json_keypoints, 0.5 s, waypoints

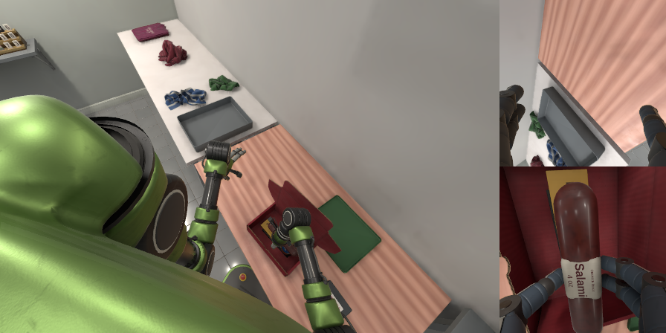R 345 28 108, 21 -8 -98, 93 -31 22, 34, tips 0 -26 145, 12 25 146, -12 25 146. L 477 370 251, 66 6 -75, -75 7 -66, 126, tips 0 75 145, 12 -74 147, -12 -74 147. Base. Camera 93 40 1004, 46 29 -84, 54 -84 0
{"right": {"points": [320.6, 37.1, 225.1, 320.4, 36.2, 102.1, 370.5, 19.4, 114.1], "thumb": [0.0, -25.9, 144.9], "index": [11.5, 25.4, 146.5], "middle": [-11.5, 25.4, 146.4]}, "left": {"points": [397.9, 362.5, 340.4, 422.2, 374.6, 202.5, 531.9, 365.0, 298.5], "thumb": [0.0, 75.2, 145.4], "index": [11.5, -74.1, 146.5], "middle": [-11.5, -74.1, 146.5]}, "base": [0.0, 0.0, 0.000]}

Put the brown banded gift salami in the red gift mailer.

{"right": {"points": [321.5, 40.7, 224.5, 328.5, 38.5, 103.1, 365.5, 26.7, 111.9], "thumb": [0.0, -17.8, 142.5], "index": [11.5, 19.0, 144.7], "middle": [-11.5, 18.4, 144.6]}, "left": {"points": [397.8, 362.1, 341.2, 421.4, 373.6, 203.2, 531.6, 364.4, 298.6]}, "base": [0.4, 0.2, 0.001]}
